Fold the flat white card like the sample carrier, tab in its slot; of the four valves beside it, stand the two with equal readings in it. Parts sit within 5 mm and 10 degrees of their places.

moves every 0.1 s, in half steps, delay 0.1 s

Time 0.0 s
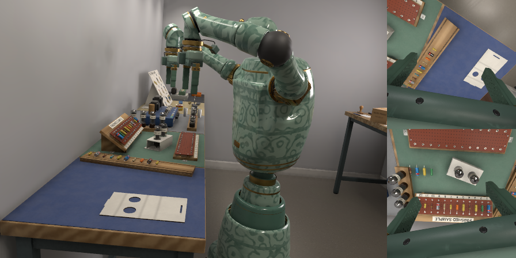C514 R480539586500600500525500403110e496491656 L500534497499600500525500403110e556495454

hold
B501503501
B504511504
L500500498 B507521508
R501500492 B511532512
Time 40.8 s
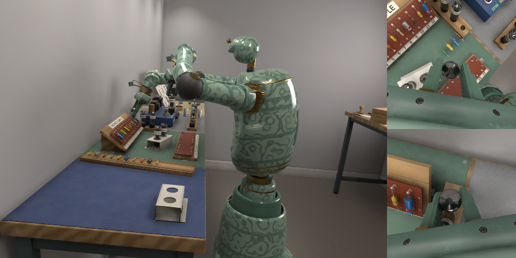C514 R428586639459589481458500591029e512537688 L479551596473585546586499551030e501529504

R502448500
R502444498
R502436500
R502432500
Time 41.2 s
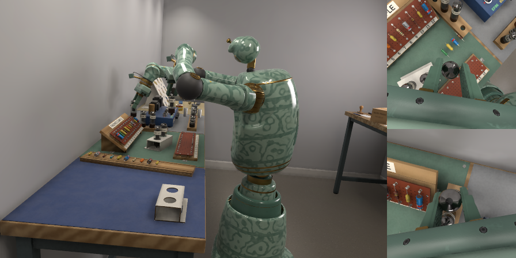C514 R428574639459589481457500591029e512530687 L479551596473585546586499551030e501529504

R502424500
R504416500
R520414504
R541420512500498500500
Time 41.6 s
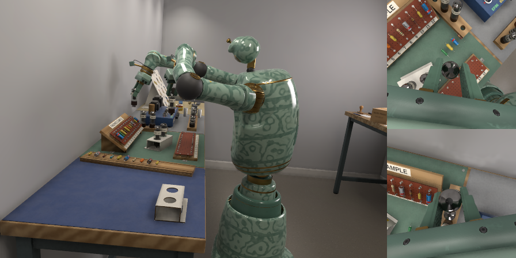C514 R429557639459589481457500590029e514521685 L479551596473585546586499551030e501529504

R572448523500494500500
R597478530500490500500
R609496533498490498500
R611500533498490496500
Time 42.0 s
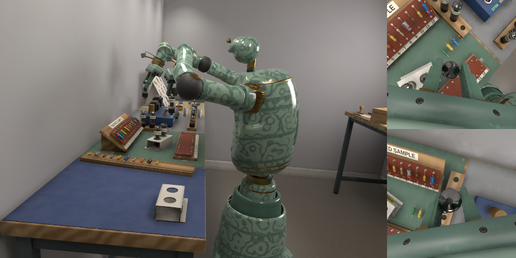C514 R447550645459589479453499588029e523516704 L479551596474585546586499551030e501530504

R609502533500490498500
R611502533500490498500
R611502533500490498500
R609502533500490498500
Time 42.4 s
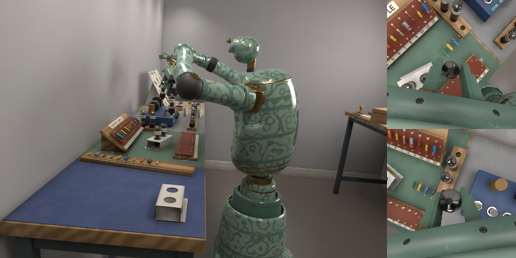C514 R470551652461589476447499585029e536516721 L479551596473585546586499551030e501530504

R601502530500490498500
R592502525500492496500 L502498500500500502500
R572502519500492496500
R553502515
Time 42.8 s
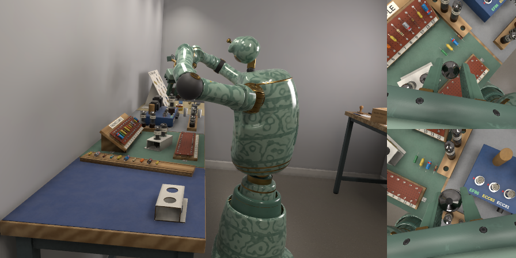C514 R489551658463589474442499581029e548518731 L480551596473585546586500551030e501529504

R529502509
hold
L500500498
hold
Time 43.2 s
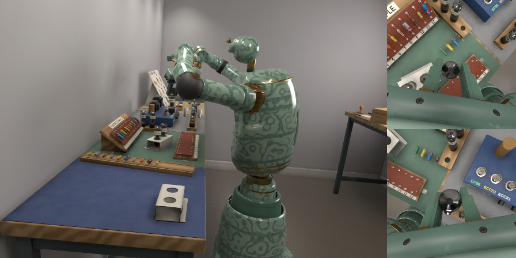C514 R493551659464589474441500581029e550519733 L479551596473585546586500551030e501529504

hold
hold
hold
R502500500
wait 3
B500501500
B499505502
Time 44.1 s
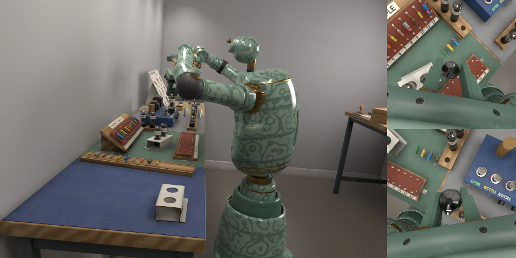C514 R493551659464589474441500581029e550519733 L479551596473585546586500551030e501530504

B498511504
B498517506
B497523508
B496528510
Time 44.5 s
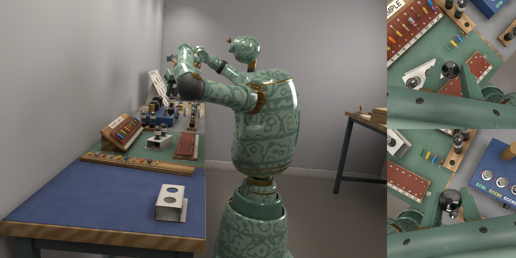C514 R491551651464589473440500580029e548519726 L479551587472585545585500552030e502529495

B495533511
B495538513
B494542515
B493546517
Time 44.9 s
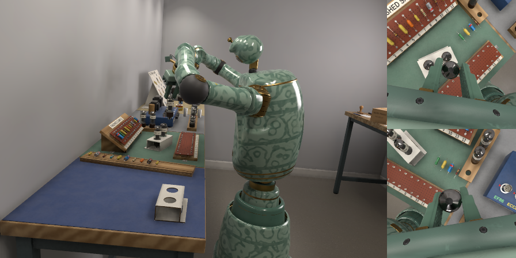C514 R489551631465589472437500577029e542519708 L479551567470585544583500555030e506529476

B492550518
B492554518
B492557519
B491559521
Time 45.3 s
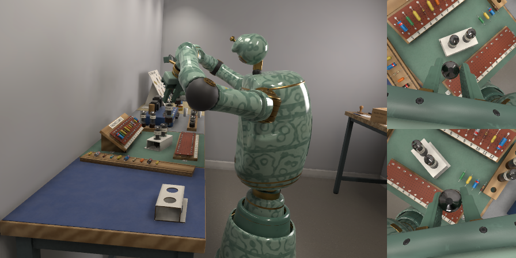C514 R487551602467589470432500574029e536519682 L480551538468585543580500560030e512529448

B491560522
B491561521
B490562521
B490562522
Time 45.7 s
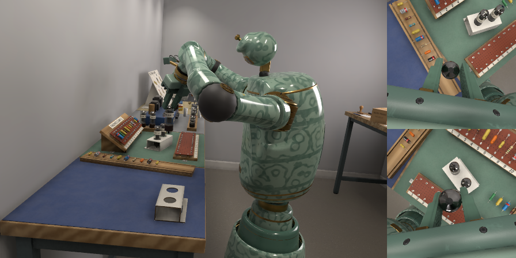C514 R486551569469589468428500569029e530519651 L484551504465585540576500565030e521530417

B491561522
B491560521
B491558520
B491556520
